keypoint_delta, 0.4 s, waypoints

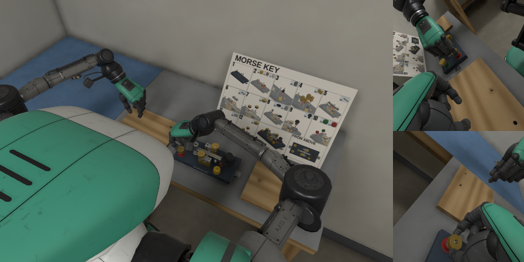R -50 801 591, 0 100 0, -87 0 50, 10, tips 12 29 124, 18 63 125, 6 45 70, -10 41 62, -22 41 56. L -224 756 721, -1 100 0, -87 0 50, 15, tips 15 -25 124, 15 -68 126, 6 -43 74, -10 -40 66, -21 -39 59. Base. Camera 849, 0 77 64, 100 -1 0

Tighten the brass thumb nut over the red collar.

R499499500506500495496500502t505495499i497506500m500500499r500500499l500500499 L499500500506500497498499502t500500500i501501500m500500499r500500499l500500500
